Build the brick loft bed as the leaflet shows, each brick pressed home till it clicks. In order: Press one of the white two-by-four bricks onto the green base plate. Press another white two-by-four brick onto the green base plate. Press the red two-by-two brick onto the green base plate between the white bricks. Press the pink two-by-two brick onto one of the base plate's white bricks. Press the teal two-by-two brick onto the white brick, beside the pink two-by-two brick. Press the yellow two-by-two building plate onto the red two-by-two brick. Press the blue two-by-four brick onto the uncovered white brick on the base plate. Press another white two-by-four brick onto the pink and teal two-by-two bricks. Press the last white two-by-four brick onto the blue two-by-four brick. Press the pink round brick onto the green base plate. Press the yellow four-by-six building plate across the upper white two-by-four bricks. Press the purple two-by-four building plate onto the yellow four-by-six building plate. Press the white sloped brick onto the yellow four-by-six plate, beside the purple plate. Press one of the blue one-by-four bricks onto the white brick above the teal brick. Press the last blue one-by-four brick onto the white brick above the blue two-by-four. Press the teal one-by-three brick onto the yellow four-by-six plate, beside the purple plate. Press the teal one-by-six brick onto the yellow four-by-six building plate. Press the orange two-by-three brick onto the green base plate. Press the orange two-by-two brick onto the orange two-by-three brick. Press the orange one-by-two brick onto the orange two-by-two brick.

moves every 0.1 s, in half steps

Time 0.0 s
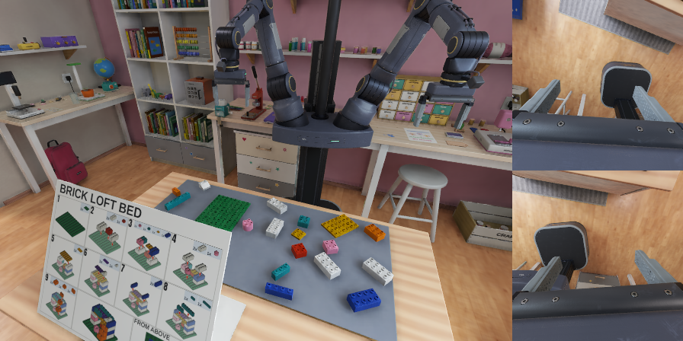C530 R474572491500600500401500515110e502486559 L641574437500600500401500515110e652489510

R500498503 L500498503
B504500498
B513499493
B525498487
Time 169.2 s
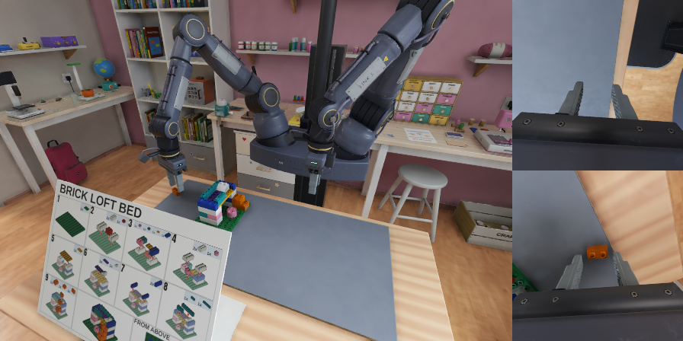C530 R425632436500600500428500569046e445509478 L541610404500600500540500592043e593493416

R500528500
R501516499
R501504501
hold
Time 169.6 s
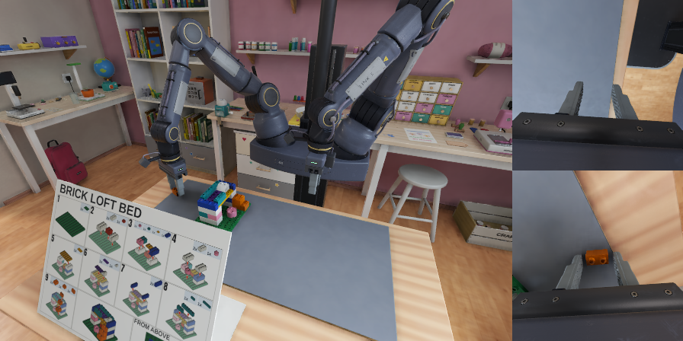C530 R425635436500600500428500569046e444511476 L541610404500600500540500592043e593493416

R501498501501500501460
R503498500501500501460
R503498500500500500460
hold
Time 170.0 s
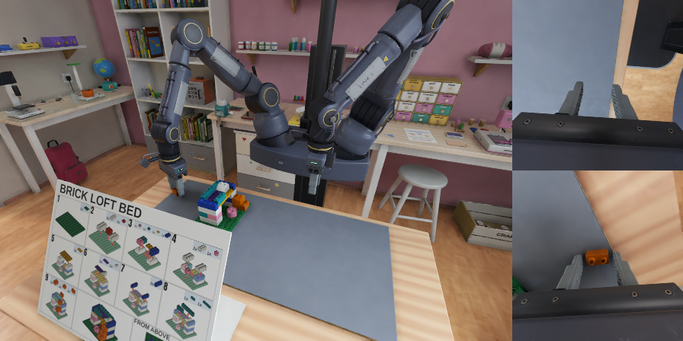C530 R425635436500600500428500569037e444511475 L541610404500600500540500592043e593493416

hold
R503498500500500500469
hold
hold
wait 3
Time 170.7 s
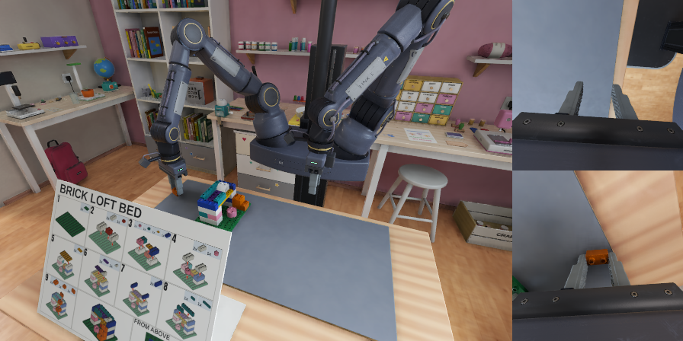C530 R425635436500600500428500569031e444511475 L541610404500600500540500592043e593493416

R503478503
R504456501
R517438497499508501500
R532434492500518500500
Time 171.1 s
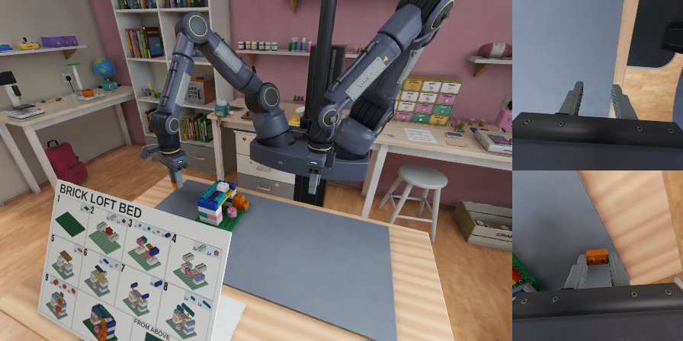C530 R426628436500600500429500571031e447507478 L541610404500600500540500592043e593493416

R559438481500534500500
R581448472500548500500
R597452467500558500500
R604452465500562500500e548468496
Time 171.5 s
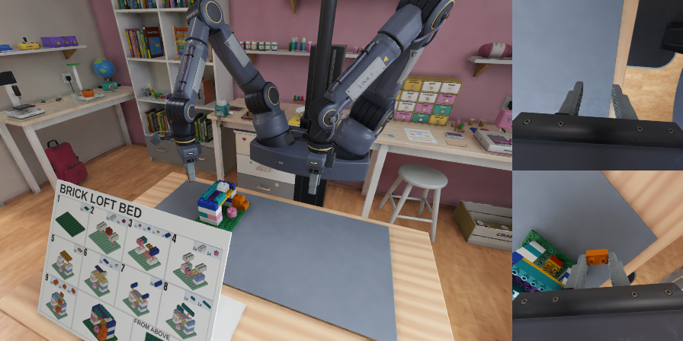C530 R444615429499600500461500592031e458498478 L541610404500600500540500592043e593493416

R604454465500562500500
R604458465499562499500
R606470465499564499500
R602484467501562499500
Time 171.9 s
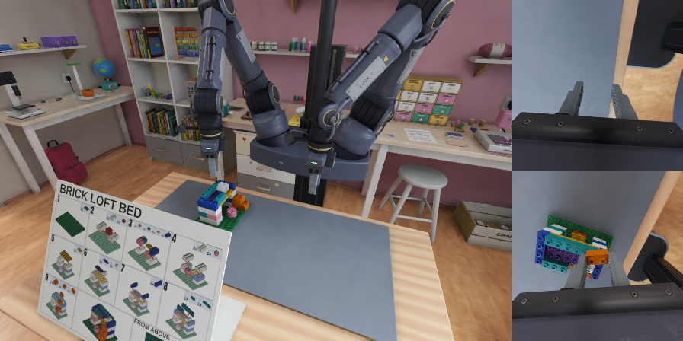C530 R463608422499600500500500600031e468493477 L541610404500600500540500592043e593493416

R599496467501558499500
R595506469499554499500
R573526478499540499500
R542546487500522500500
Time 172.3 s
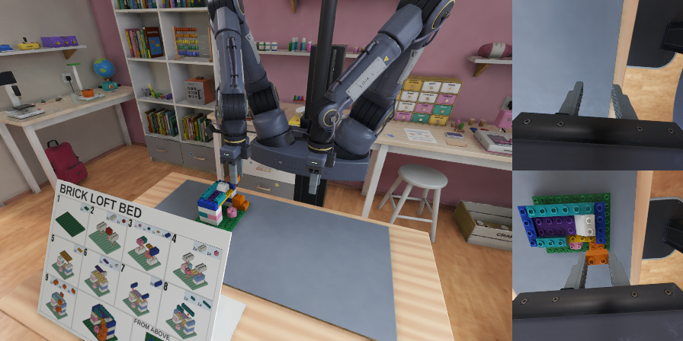C530 R483611416500600500538500592031e476492467 L541610404500600500540500592043e593493416

R511560497500510500500
R494560503
R492542506
R497520503
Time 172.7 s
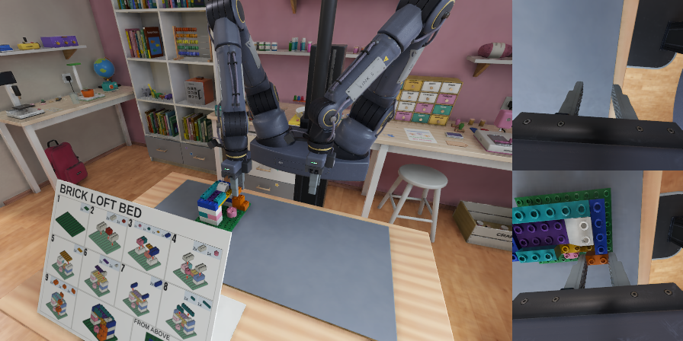C530 R482622416500600501541499591031e477497458 L541610404500600500540500592043e593493416

hold
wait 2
R499502501
R496504502500502500500
R496504502
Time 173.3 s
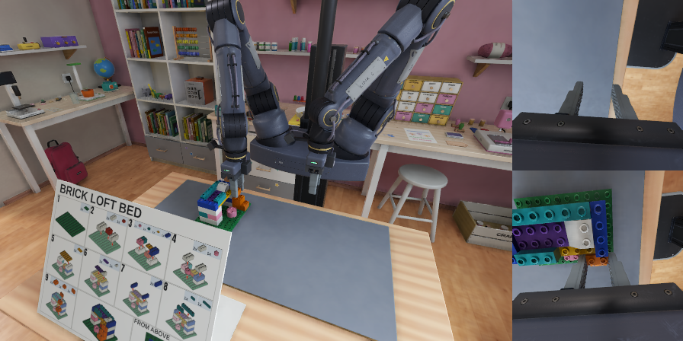C530 R482623416500600500541500591031e476498457 L541610404500600500540500592043e593493416

R499502501
R501504501
R501506501
hold
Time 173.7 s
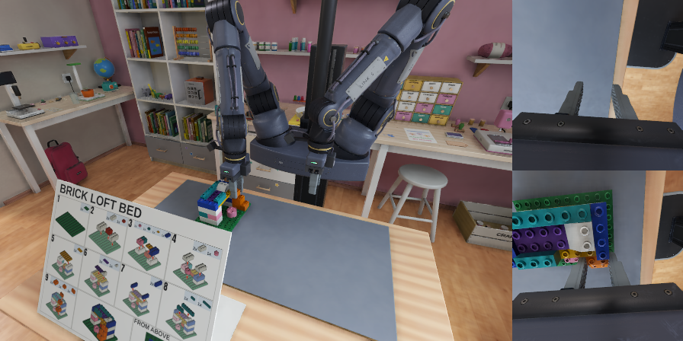C530 R481623416500600501541500591031e476498456 L541610404500600500540500592043e593493416

hold
R500506503
R500510503
R500512506
R500512506
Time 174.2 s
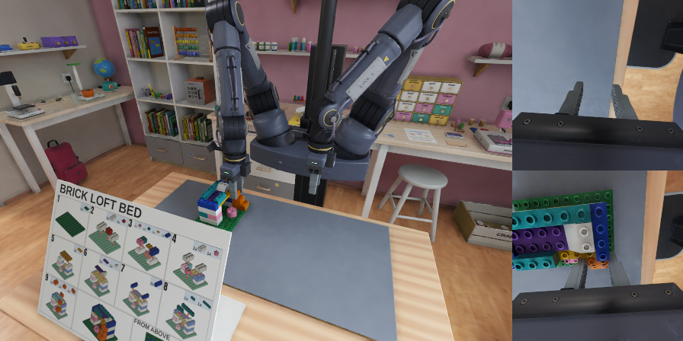C530 R481624416500600500541500591031e476498455 L541610404500600500540500592043e593493416

R500512506
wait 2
R500506503
R501500501500500500512e493504502
hold
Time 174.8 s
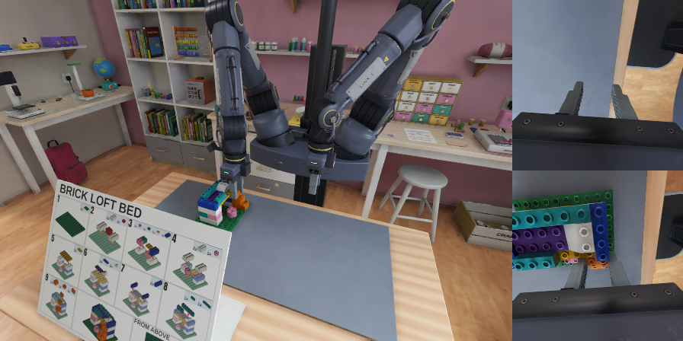C530 R481624416500600500541500591031e476499456 L541610404500600500540500592043e593493416

hold
hold
hold
hold
R501494501
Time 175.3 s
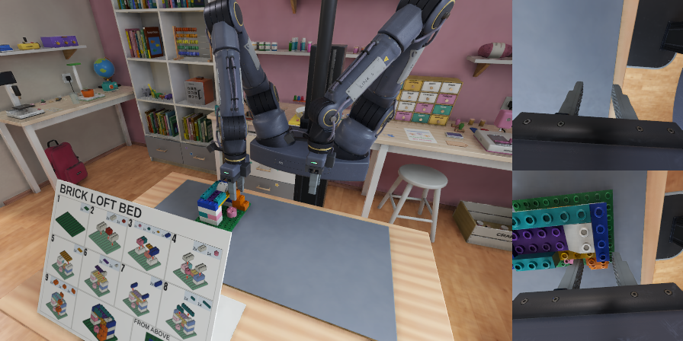C530 R481624416500600500541500591043e475499456 L541610404500600500540500592043e593493416

R501480501
R503462500500500500538
R503442500
R500432503
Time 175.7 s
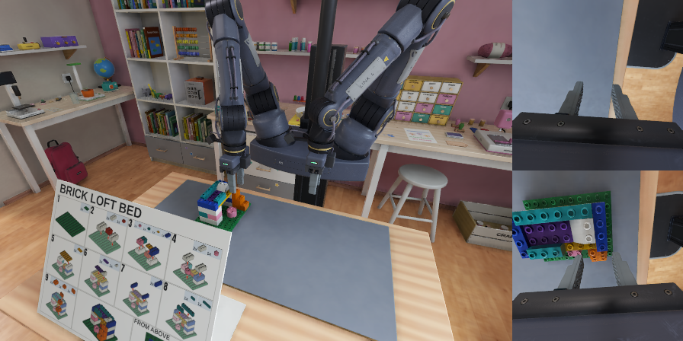C530 R481615416500600500541500591043e476495462 L541610404500600500540500592043e593493416

R489438515
R476454532
R457464555
R440466573
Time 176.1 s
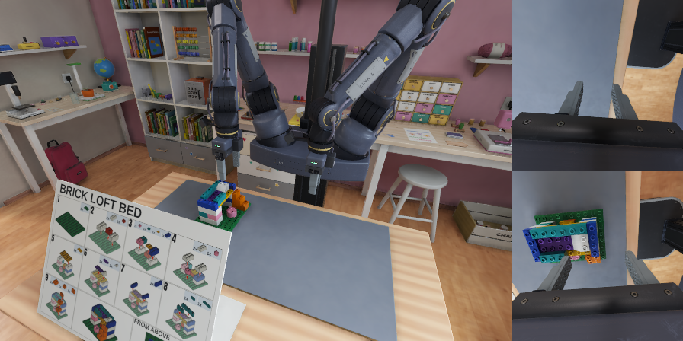C530 R475605424500600500541500591081e474490476 L541610404500600500540500592043e593493416

R432466584
R428464589
R431466586
R436472577
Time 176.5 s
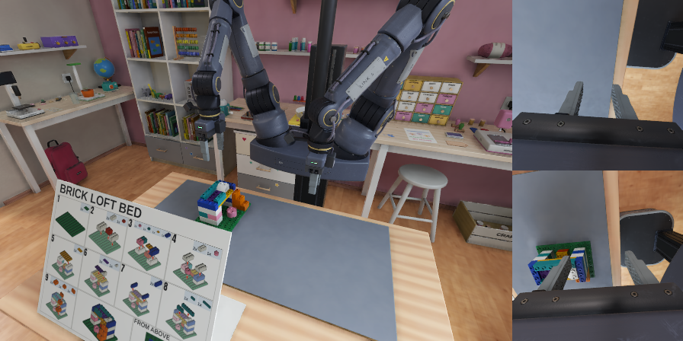C530 R460598442501600500541500591081e474487496 L541610404500600500540500592043e593493416

R457490555
R477504530
R492508512
hold
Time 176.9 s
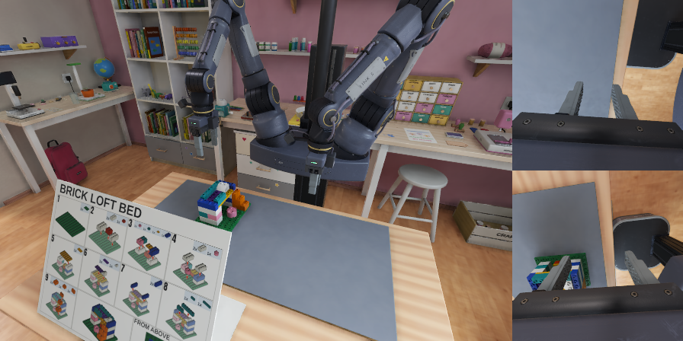C530 R455599448500600500541500591081e475487502 L541610404500600500540500592043e593493416

hold
hold
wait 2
R503498497
hold
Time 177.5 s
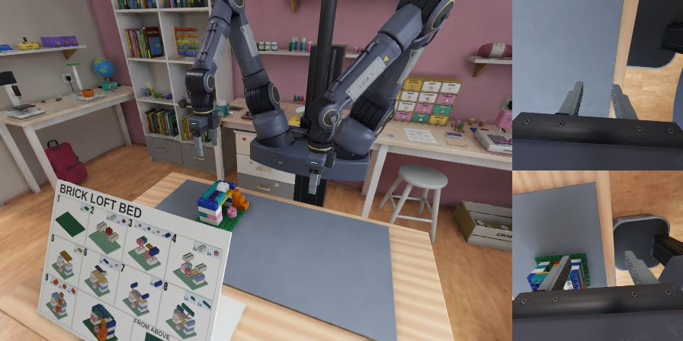C530 R455599447500600500541500591081e475487502 L541610404500600500540500592043e593493416

hold
hold
hold
hold
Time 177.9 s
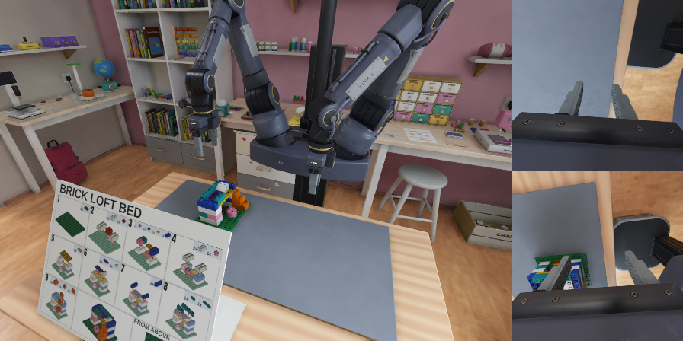C530 R455599447500600500541500591081e475487502 L541610404500600500540500592043e593493416

hold
hold
hold
hold
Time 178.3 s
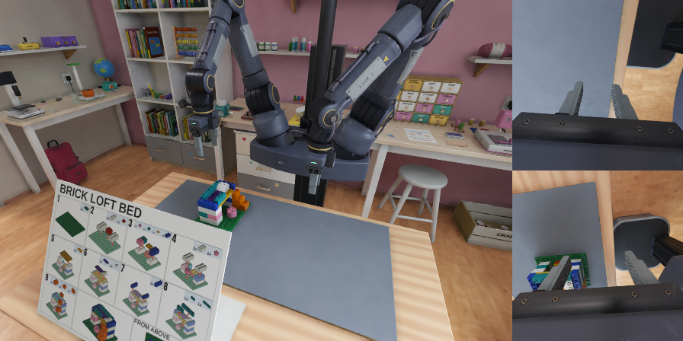C530 R455599447500600500541500591081e475487502 L541610404500600500540500592043e593493416

done
